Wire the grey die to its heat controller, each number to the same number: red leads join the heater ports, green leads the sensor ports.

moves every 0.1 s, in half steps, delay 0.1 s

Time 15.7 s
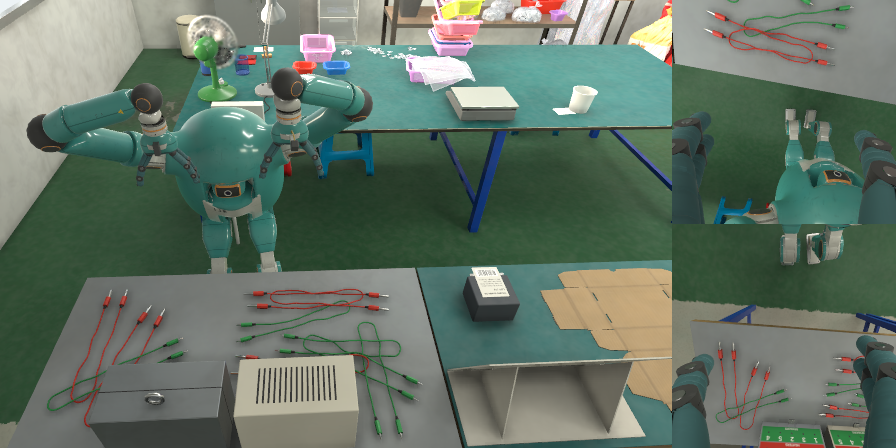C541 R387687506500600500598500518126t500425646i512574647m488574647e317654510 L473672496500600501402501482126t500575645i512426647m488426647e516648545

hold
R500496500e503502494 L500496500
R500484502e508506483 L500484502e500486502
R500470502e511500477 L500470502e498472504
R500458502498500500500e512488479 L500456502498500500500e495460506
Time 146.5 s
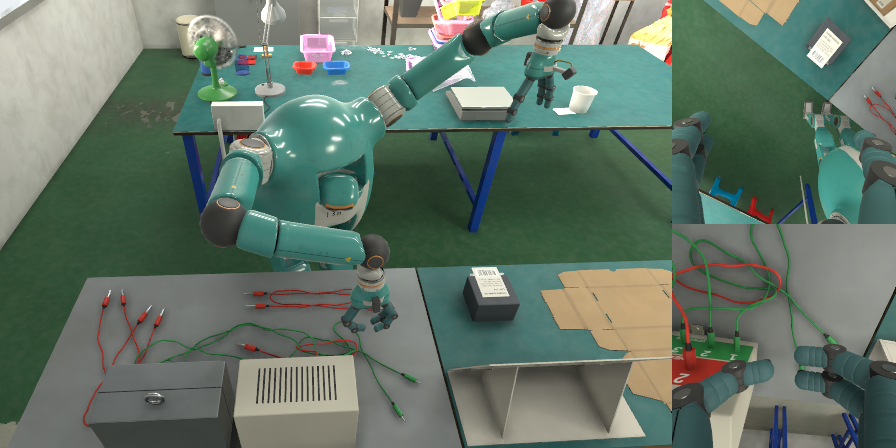C541 R520725411502600493596500527016t500483630i512516631m488516631e447647416 L624636516500600501420500439126t500575645i512426647m488426647e603612579

R579534480496442498500
R599546475496428498500
R603548473494424498500e590546510
R587556478496436496500e577546514
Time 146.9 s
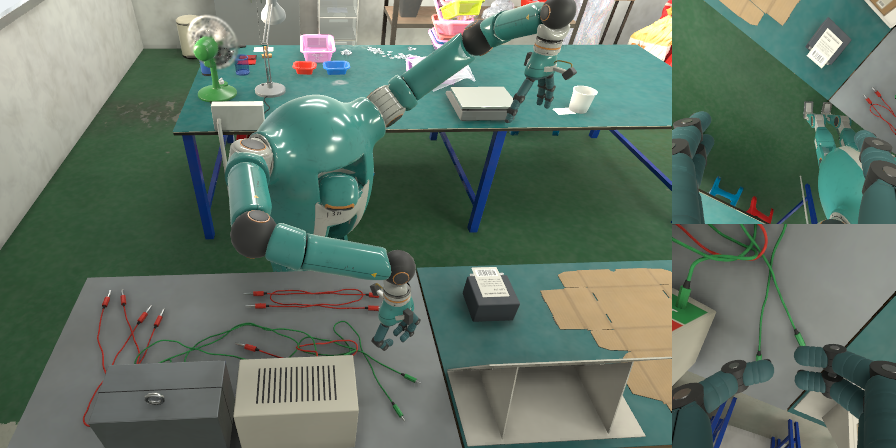C541 R539734407506600493574500567016t500483630i512516631m488516631e461654416 L624636516500600501420501439126t500575645i512426647m488426647e603612579

R563560485496454496500
R532556492498474498500
R512542495498490498500
R502522498
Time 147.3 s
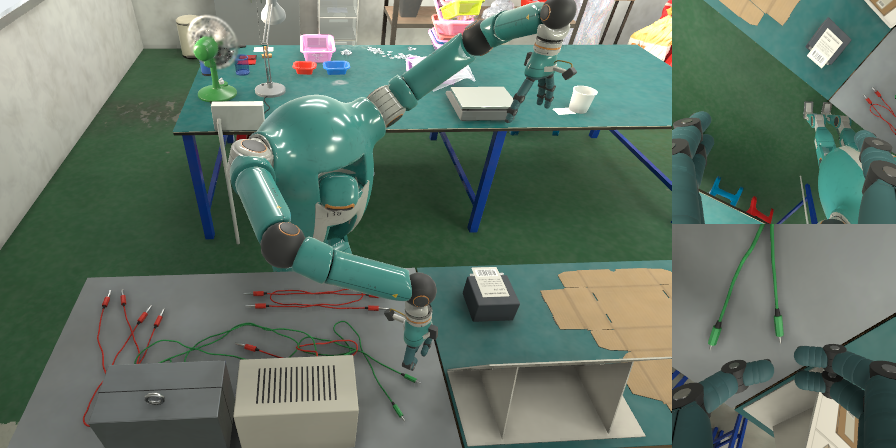C541 R550746404510599494551500586016t500483630i512516631m488516631e474664419 L624636516500600501420501439126t500575645i512426647m488426647e603613579

R498508500
R500500500500500500500
hold
hold
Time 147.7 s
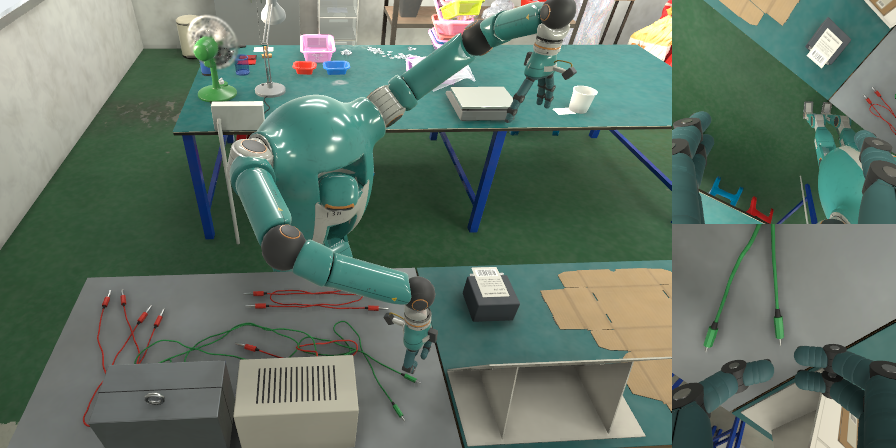C541 R550748404510599494551500586016t500483630i512516631m488516631e474666419 L624636516500600501420500439126t500575645i512426647m488426647e603612579

R498508500
R494518502
R488540501
R484558501
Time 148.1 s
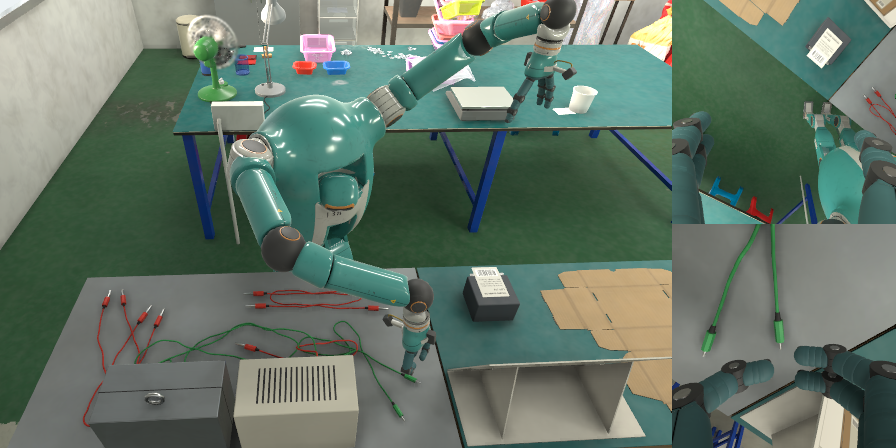C541 R549751404511599494551500586016t500483630i512516631m488516631e474667419 L624636516500600501420500439126t500575645i512426647m488426647e603613579

R484566503
R490556502500498500500e502526502
R494544502e506518504
R498534502
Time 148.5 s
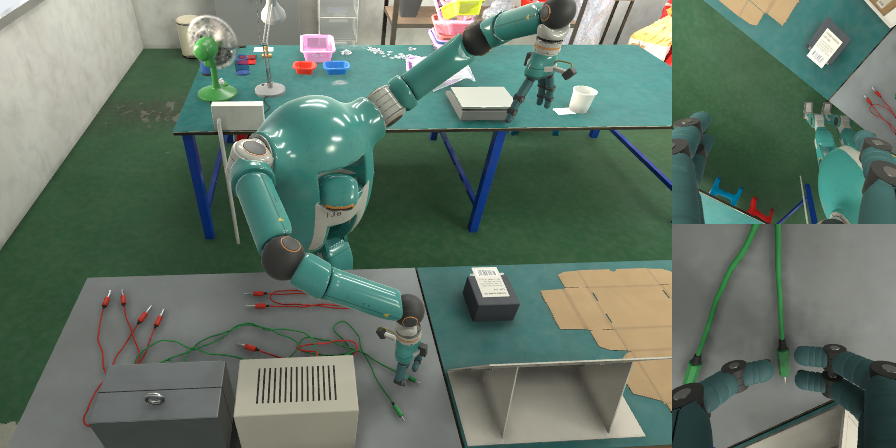C541 R546763404510599494550500587016t500483630i512516631m488516631e474674419 L624636516500600501420500439126t500575645i512426647m488426647e603613579

R500520500
R500512500
R500506500
hold
